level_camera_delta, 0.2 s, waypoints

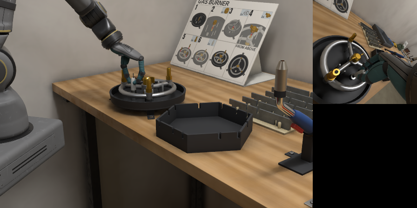R -75 320 1143, 0 100 1, 97 0 -26, 8, tips 12 28 104, 18 49 106, 4 46 105. Base. Camera 1255, -1 33 94, 100 2 0

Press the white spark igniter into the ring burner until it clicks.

R500507500500500500492t500507498i499494498m500498499 B500500500
